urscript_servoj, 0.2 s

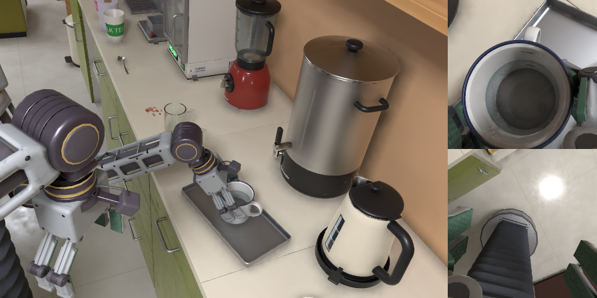R joints 103 23 -86 96 -78 98 -105, 508 12 342, 0 0 -100, 0 -100 0, 112. L joints 9 1 23 107 -1 -81 -3, 596 473 52, 53 19 -82, 34 -94 0, 83. Torso joints 466. Camera 797 -277 873, -24 73 -64, 93 37 8
servoj([1.7898, 0.3951, -1.4970, 1.6804, -1.3536, 1.7039, -1.8340]) # right
rq_move(0) # right
servoj([0.1629, 0.0233, 0.3963, 1.8661, -0.0088, -1.4205, -0.0586]) # left
rq_move(66) # left
set_torso([0.466])

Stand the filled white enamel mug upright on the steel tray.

servoj([1.7888, 0.3959, -1.4977, 1.6821, -1.3545, 1.7027, -1.8335]) # right
servoj([0.1596, 0.0100, 0.4047, 1.8622, -0.0154, -1.4068, -0.0697]) # left
rq_move(88) # left
set_torso([0.467])
